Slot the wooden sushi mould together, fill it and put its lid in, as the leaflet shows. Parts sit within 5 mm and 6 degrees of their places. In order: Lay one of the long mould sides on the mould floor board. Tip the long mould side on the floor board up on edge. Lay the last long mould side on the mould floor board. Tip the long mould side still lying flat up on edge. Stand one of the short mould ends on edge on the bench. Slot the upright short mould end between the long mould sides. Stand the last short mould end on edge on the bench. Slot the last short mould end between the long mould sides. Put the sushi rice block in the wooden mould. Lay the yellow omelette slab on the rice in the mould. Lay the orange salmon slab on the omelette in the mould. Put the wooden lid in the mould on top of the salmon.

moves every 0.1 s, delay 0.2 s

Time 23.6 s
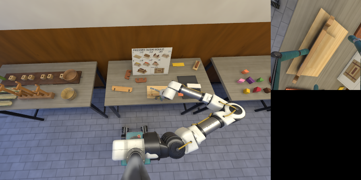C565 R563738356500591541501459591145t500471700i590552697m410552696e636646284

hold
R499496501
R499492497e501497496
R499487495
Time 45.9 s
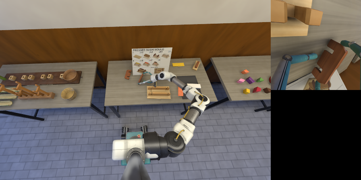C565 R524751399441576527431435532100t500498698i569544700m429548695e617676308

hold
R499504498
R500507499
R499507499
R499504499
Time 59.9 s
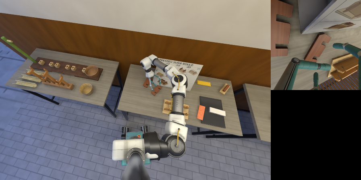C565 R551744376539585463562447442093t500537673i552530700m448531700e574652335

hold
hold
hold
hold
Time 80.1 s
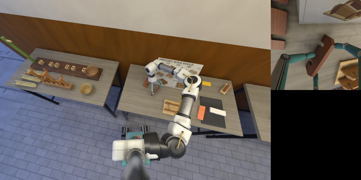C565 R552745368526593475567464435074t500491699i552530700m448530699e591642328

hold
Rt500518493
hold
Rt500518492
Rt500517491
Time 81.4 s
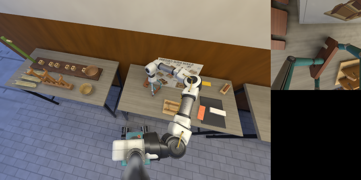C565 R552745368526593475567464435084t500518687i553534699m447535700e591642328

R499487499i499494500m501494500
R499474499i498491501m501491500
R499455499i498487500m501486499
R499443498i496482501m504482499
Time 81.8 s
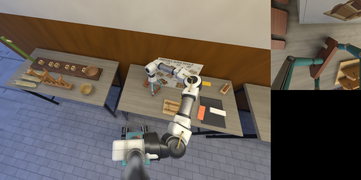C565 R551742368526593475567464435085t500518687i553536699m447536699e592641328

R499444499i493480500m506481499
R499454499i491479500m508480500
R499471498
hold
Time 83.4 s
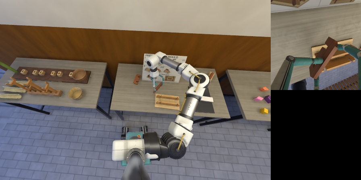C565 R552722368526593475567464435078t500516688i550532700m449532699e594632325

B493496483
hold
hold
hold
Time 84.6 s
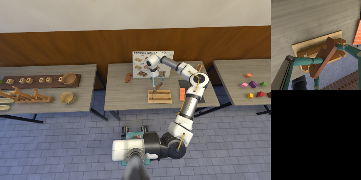C565 R552722368526593475567464435077t500515688i550532700m449533699e594632325

R501500493501527501500
R501500491501537501500
R501500489501544501500
R501500487501547501500
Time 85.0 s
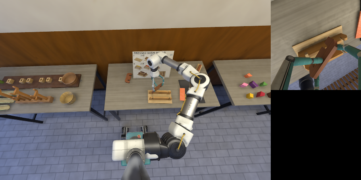C565 R552723366519594471551465421077t500515688i550532700m449533699e597633324

R501500486502549500500e529506482
R502500486502550500500e531504479
R502500485502550500500e532502476
R501500485501550500500
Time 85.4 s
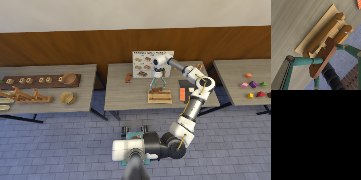C565 R551723362502594467504467406077t500515688i550532700m449533699e605635318

R501501484501550500500
R501500485501550499500
R500501484501550499500
R500500483501550499500
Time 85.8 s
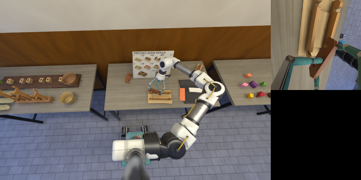C565 R550724358485595473454469417077t500515688i550532700m449533699e616635309

R499501483501550499500
R499500483501550499500e530511464
R498500484500549499500e526508466
R498500484500546499500e522507469
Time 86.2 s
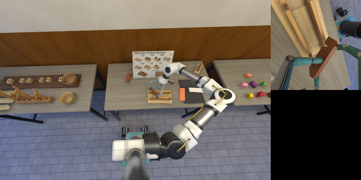C565 R550724354475596486417471453077t500515688i550532700m449533699e626637299

R498500487500538499500
R498499490500529499500
R498499494500518499500
hold
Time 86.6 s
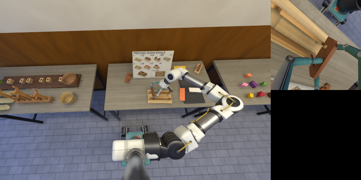C565 R549725351472596499404472494077t500515688i550532700m449533699e631638291

R499499498
hold
hold
hold
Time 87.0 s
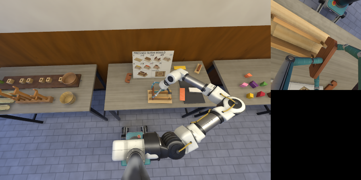C565 R549725351473596501404473502077t500515688i550532700m449533699e632638290

R498499499500500498500
R497501500499500495500
R496502500499499493500
R496504500
R497505499500500497500
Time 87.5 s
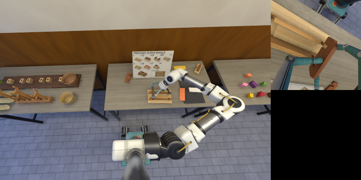C565 R549725351476597500403476502077t500515688i550532700m449533699e630637292

R499506499
R500506499
R499507499
R499505499
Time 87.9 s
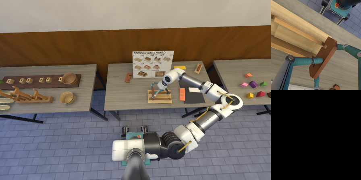C565 R549728351479598500402479502077t500515688i550532700m449533699e629637294

hold
hold
hold
R499500499
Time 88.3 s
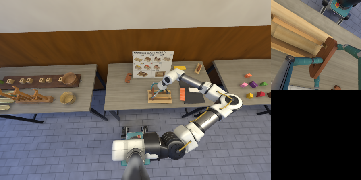C565 R549729351479598500402479502077t500515688i550532700m449533699e629637294

hold
R499499499
R499498500496500500500
R499497501492500500500
R499497502491500500500
R499499502492500500500
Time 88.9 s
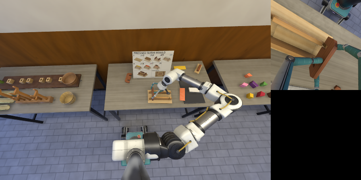C565 R549729351479598498402479502077t500515688i550532700m449533699e628637296

R499501501494500500500
R499504499497500500500
R499506498500500500500
R499507497502500500500
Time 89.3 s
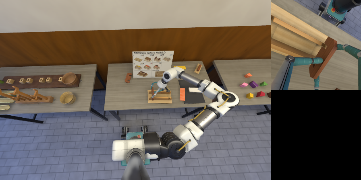C565 R549729352478597490402479504078t500515688i550532700m449533699e626637298

R500508497503500501500e508510492
R501508497503500503500e511516489
R502509497503500505500
R503508497503500506500
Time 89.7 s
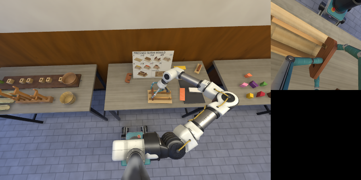C565 R549731352477597492403478504078t500516688i550532700m449533699e628639297

R503508497502500506500
R503509498502500505500
R503509498501500505500
R502509498
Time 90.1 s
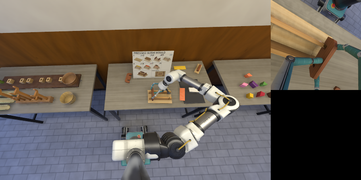C565 R549733352471596496404471503078t500516688i550532700m449533699e631644293

R501508498500500503500
R500508499499500501500
R499508499498500499500
R499508499498500496500
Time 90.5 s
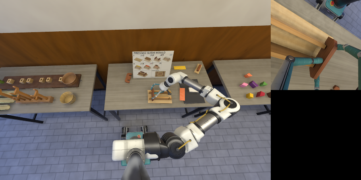C565 R550736352467594497406467502078t500516688i550532700m449533699e633646291

R498508499498500495500
R498507499497500494500
R498507499497500493500
R498508499497500493500
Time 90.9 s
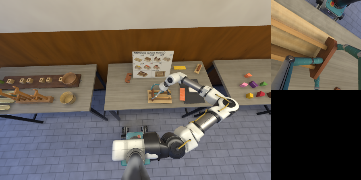C565 R550738352469595495405469503078t500516688i550532700m449533699e631646293

R497508499498500493500
R498509499498500494500
R498509499498500495500
R498509499
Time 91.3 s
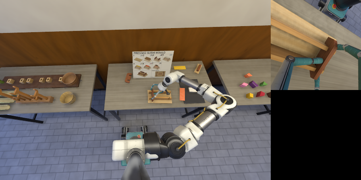C565 R550739352475597493403475504078t500516688i550533700m449534699e628644297

R499507499499500497500
R499507499
R499508499
hold
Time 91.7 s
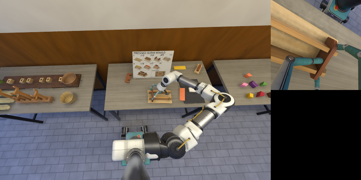C565 R550742352478597493402478504079t500516687i550533700m450534699e627644299

hold
Ri503496499
Ri505493499
Ri506489499
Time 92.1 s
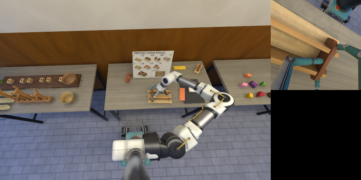C565 R550743352479597493402479504079t500517686i550534700m450534699e627645299

Rt500513493i502484499
R500503499499500499500t500483509i511503500m489507500
Rm487507499
Rt500482509i511505500m484509498
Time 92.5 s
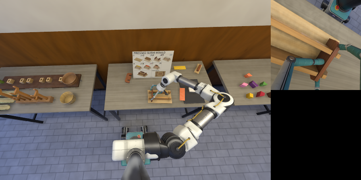C565 R550743352479597493402479504084t500519685i553537699m450534699e627645299

Rt500482507i507505500m490506499
Rt500491505i505502501m495500501
Rt500498502i505500501m497498502
Rt500505499i505500501m497498502
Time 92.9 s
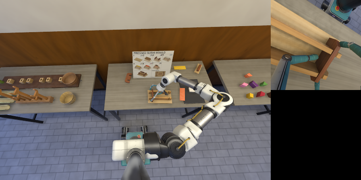C565 R550744351479597492402479504097t500495698i566542699m433543698e627645299

Rt500504499i506501500m496500501
Ri506502500m495502501
Rt500501500i506503500m495503500
Ri505502500m494503500
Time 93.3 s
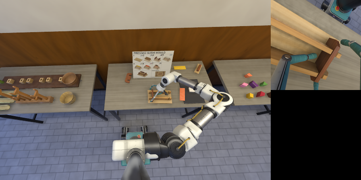C565 R550744351479597492402480504101t500498698i574543700m429541700e627645299

Rm495503500
hold
Rm499501500
R499497499
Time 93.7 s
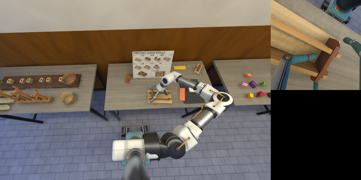C565 R550744351479597492402480504111t500498698i580546700m421546700e627645299

R499488499
R499474499
R498455499e504485491
R498441499e504480490
R498441498
R499450499
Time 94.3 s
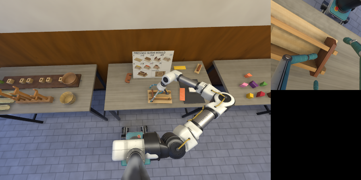C565 R550735351479597492402479504111t500498698i580546700m421546700e627641297

R499469498
R499483499
hold
hold
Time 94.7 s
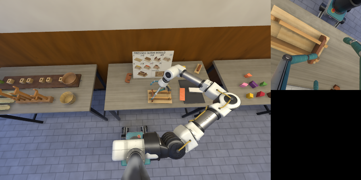C565 R550721352479597492402479504111t500498698i580546700m421546700e628637296

hold
hold
B501498503
B505494512
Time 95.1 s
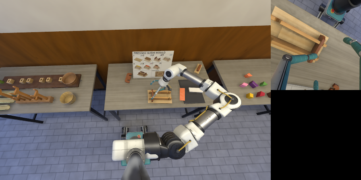C565 R550720351479597492402479504111t500498698i580546700m421546700e628637296

B510488526
B516482542
B521476555
R501500500 B525472564
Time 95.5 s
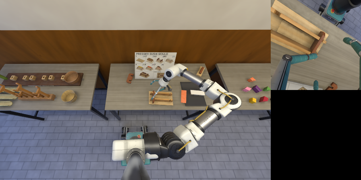C565 R551720352479598492402480504111t500498698i580546700m421546700e630637296

B528469571
B530469575
B530469575
B529470571
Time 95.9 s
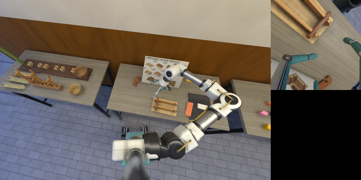C565 R551721352479597492402479504111t500498698i580546700m421546700e628637296

B526473565
B522477556
B516482543
B511487529
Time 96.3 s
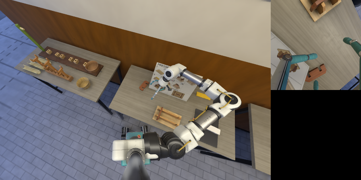C565 R549721351479597492402479504111t500498698i580546700m421546700e626637295

B505494514
hold
hold
hold
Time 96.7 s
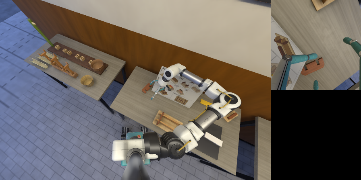C565 R548720351479597492402480504111t500498698i580546700m421546700e626637296

hold
hold
hold
hold
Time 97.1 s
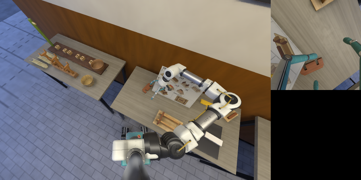C565 R550720351479598492402480504111t500498698i580546700m421546700e628637296

hold
hold
R499487499
R499472499
R499450499
